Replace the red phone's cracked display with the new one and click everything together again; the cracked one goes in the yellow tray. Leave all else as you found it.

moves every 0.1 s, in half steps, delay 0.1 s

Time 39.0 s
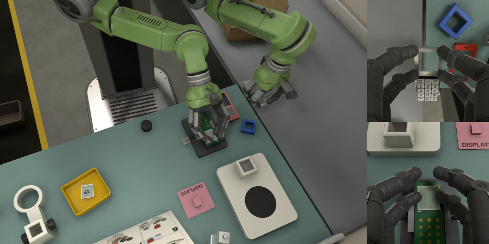C560 R528678344529572437409500459013t518485647i518514647m482517647r482483647e438624411 L564674372500600500409500459022t518518645i518480646m482480646r482521646e517627432

Rm500480492
hold
Rt500497500i500503500m500482492r500517492
Rt500492500i500509500m500488493r500511493
Rt500489500i500511500m500492493r500506494
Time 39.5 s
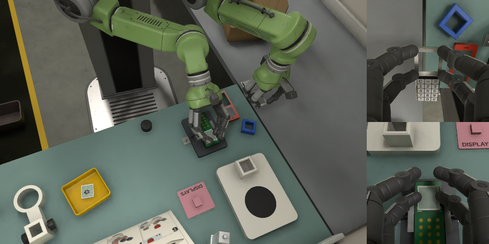C560 R528678344528572437409500459016t518484647i518516647m482517647r482483647e438624411 L564674372500600500409500459022t518518645i518480646m482480646r482521646e517627432

Rm500494494r500505494
Rm500495495r500504496
Rm500497497r500503497
Rm500498498r500501499
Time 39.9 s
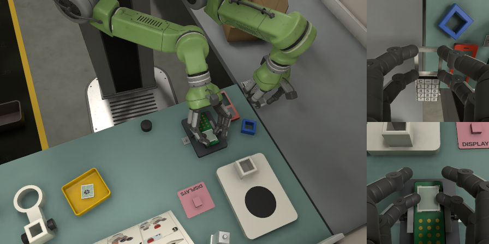C560 R528679343528572437409500459035t518474647i518525647m482518644r482482643e438624411 L564674372500600500409500459022t518518645i518480646m482480646r482521646e517627432

Rm500499499r500500499
R498496501m500501501r500498501
R498488501m500502502r500497502
R498480501m500504502r500494503
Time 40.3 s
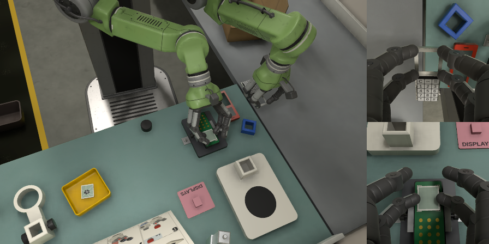C560 R528678344528572437409500459036t518474647i518526647m482519643r482481643e438624411 L564674372500600500409500459022t518518645i518480646m482480646r482521646e517627432

R498480501m500506503r500494503
R498484501r500495502
R496490501m500504502
hold
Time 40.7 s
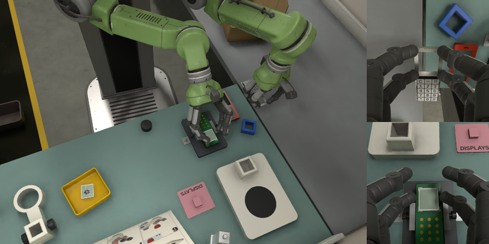C560 R528675343528572437409500459036t518474647i518526647m482524646r482475646e438623411 L564674372500600500409500459022t518518645i518480646m482480646r482521646e517627432

hold
Rm500501500
R499496503
R496486501
R489472498 L496498499
R462462488503498501500 L487498494
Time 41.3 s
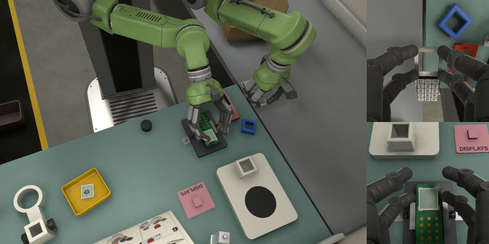C560 R527673344528572437409500459036t518474647i518526647m482526647r482474647e438623411 L564674372500600500409500459022t518518645i518480646m482480646r482521646e517627432

R433456480506494504500 L476498486
R414456474508494505500e446504503 L456498472
R407456472508494505500 L438498459
R406458470508494505500 L426498448e484500480
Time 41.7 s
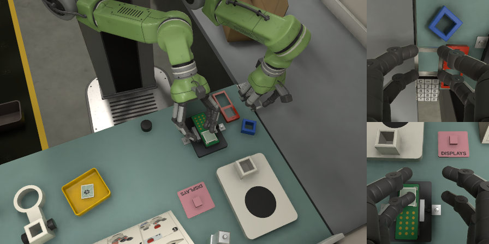C560 R515665340529575441410500456036t518474647i518526647m482526647r482474647e428623412 L559674369500600500409500459022t518518645i518480646m482480646r482521646e516627431

R408460470508494505500 L423498445e485500476
R411464473508494504500 L422500443e484498474
R416468475508496504500 L420500444498500501500
R430474479506496504500 L426500450
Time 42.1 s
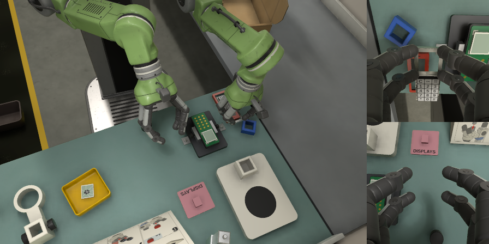C560 R495656333530580447413500451036t518474647i518526647m482526647r482474647e418622414 L542674356500600501409501459022t518518645i518480646m482480646r482521646e512627425

R448480485506496504500 L435500456
R462488490 L452512468
R478492493 L472522481
R491496499501500502500 L486520492
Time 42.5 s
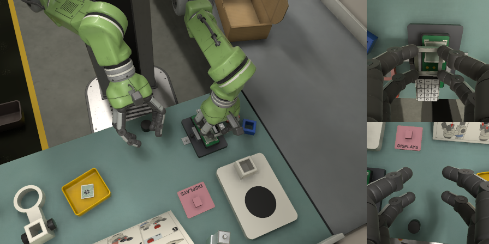C560 R483652329529582452414500449036t518474647i518526647m482526647r482474647e414620415 L528675346501600500409501459022t518518645i518480646m482480646r482521646e509625420

L496514499
L499508503
hold
hold
